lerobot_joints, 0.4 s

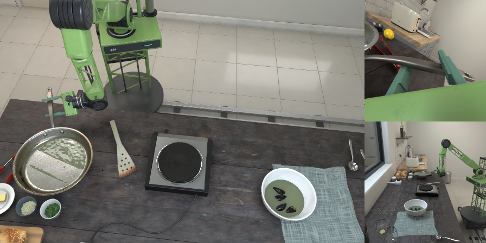R joints 16 49 134 -109 91 -36, 624 -404 124, 4 -100 0, -78 -3 63, 59. Torso joints 670. Base. Camera 1562 4 1255, -54 14 -83, 22 98 3
{"j1.pos": 16.4, "j2.pos": 49.1, "j3.pos": 133.5, "j4.pos": -108.7, "j5.pos": 90.9, "j6.pos": -36.3, "grip.pos": 57, "t1.pos": 669.6, "forward.pos": 0.0, "left.pos": 0.0, "turn_left.pos": 0.0}

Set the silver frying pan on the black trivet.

{"j1.pos": 16.4, "j2.pos": 51.7, "j3.pos": 133.4, "j4.pos": -108.2, "j5.pos": 91.7, "j6.pos": -30.1, "grip.pos": 52, "t1.pos": 670.1, "forward.pos": 0.0, "left.pos": 0.0, "turn_left.pos": 0.0}
